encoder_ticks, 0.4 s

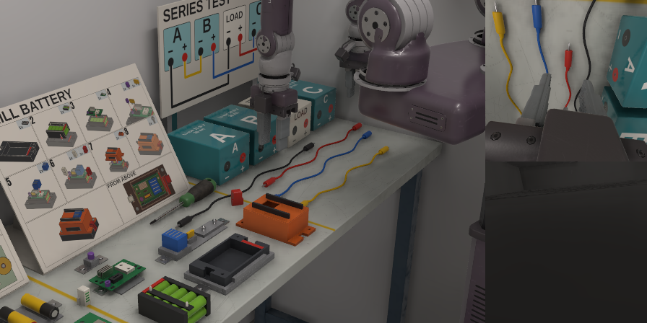R joints 2 41 27 93 -16 18 86, 447 -219 102, 1 -9 -100, -95 -31 2, 40. L joints -1 38 23 117 2 2 93, 358 185 105, -1 0 -100, 100 8 -1, 40. Torso joints 854. Base. Camera -736 1294 744, 67 -62 -40, -68 -74 1
2066,2518,2357,3109,1865,2257,3022,40,2041,2478,2313,3378,2076,2074,3103,40,854,0,0,2048

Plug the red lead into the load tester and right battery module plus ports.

2063,2540,2382,3078,1825,2240,3130,40,2039,2524,2312,3364,2123,2040,3144,40,854,0,0,2048
